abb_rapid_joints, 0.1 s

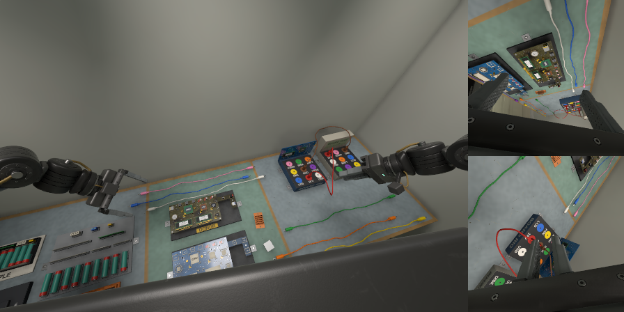R joints 75 94 -98 116 -40 15 -47, 375 -451 234, 30 52 -80, 27 75 60, 18. L joints 74 66 -94 114 -50 11 20, 420 290 204, 0 -57 -82, 90 -35 24, 110. Torso joints 877. Base. Head -9 53. Camera 123 -11 764, 60 -9 -80, -15 -99 0
T_ROB_R: MoveAbsJ [75.1,94.0,-98.4,115.8,-39.7,15.2,-46.6], vmax, fine, tool0;
T_ROB_R: g_MoveTo 18.3;
T_ROB_L: MoveAbsJ [73.7,66.3,-94.3,113.9,-50.0,11.2,20.3], vmax, fine, tool0;
T_ROB_L: g_MoveTo 110.0;
Set_torso [876.6];
Set_base [0.0,0.0,0.0];
Set_head [-8.5,52.8];

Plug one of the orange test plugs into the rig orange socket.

T_ROB_R: MoveAbsJ [79.8,93.9,-109.2,122.9,-36.4,15.4,-72.4], vmax, fine, tool0;
T_ROB_L: MoveAbsJ [72.9,66.2,-93.4,113.8,-50.3,11.1,20.1], vmax, fine, tool0;
Set_torso [878.0];
Set_base [0.1,0.0,0.0];
